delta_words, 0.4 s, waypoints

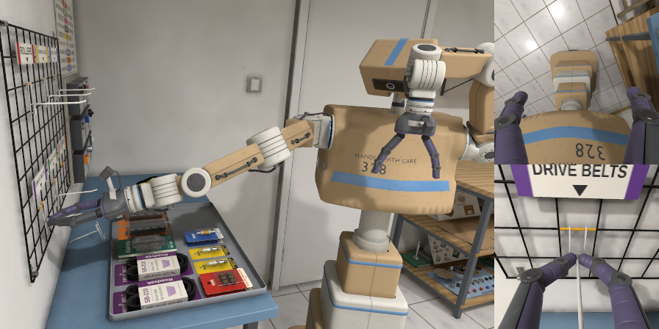R -385 341 661, -92 22 -31, -32 1 95, 0, tips 0 -7 147, 0 9 147. L 418 227 815, 0 100 0, -100 0 9, 126, tips 0 75 146, 0 -74 147. Base. Camera 566, 2 28 96, 100 -7 0

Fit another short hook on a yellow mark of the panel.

R open 18t500489499i500510499 L right 0 B500500500
